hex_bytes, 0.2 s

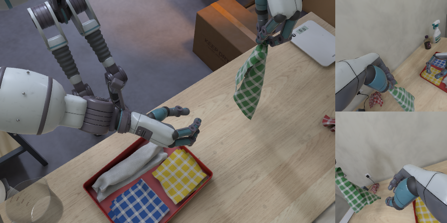R 58 703 385, 74 41 54, 58 1 -81, 24, tips 21 36 154, 30 80 155, 6 80 155. L 221 495 485, 0 100 -1, -35 1 94, 0, tips 17 -50 153, 29 -57 153, 6 -64 155. Base. Camera 1790, 0 87 50, 100 0 0

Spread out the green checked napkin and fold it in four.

800800800800800800CC1800800800800800800800800800800800800800800800FFF800800800800800800800800800800800800
